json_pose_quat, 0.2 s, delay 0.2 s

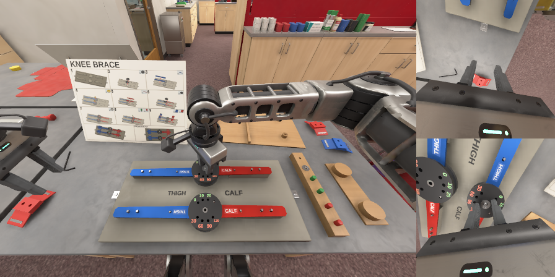R 342 7 72, 0 0 -100, 81 58 0, 26. L 260 350 151, 0 0 -100, -100 -1 0, 40. Base. Head 0 47. Camera 120 0 429, 68 0 -73, 0 -100 0
{"right": {"position": [0.342, 0.007, 0.072], "rotation": [0.000, -0.457, -0.890, 0.001], "gripper": 0.026}, "left": {"position": [0.260, 0.350, 0.151], "rotation": [0.001, 0.710, -0.704, -0.002], "gripper": 0.040}, "base": [0.000, 0.000, 0.000], "head": [0.000, 0.820]}

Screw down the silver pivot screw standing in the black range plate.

{"right": {"position": [0.342, 0.008, 0.072], "rotation": [-0.001, -0.024, -1.000, 0.000]}, "left": {"position": [0.260, 0.349, 0.151]}}
